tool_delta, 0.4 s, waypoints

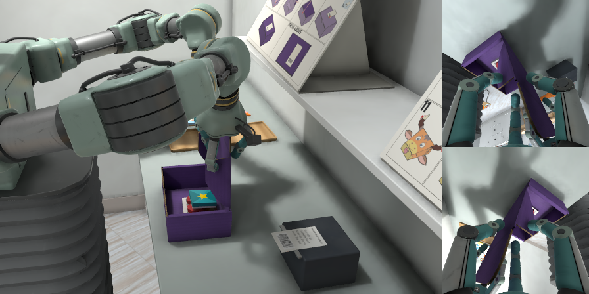R 2 447 868, -1 93 36, -98 6 -18, 45, tips 0 -30 147, 26 18 146, -26 15 147. L -18 447 998, 11 93 -34, 99 -6 15, 45, tips 0 30 146, 26 -18 147, -26 -15 146. Base. Camera 1386, 0 44 90, 100 -1 0

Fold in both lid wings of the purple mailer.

R497499501500494498497i495497499m500500500 L497501501500494502496t500500500i494503498m499500501 B500500500
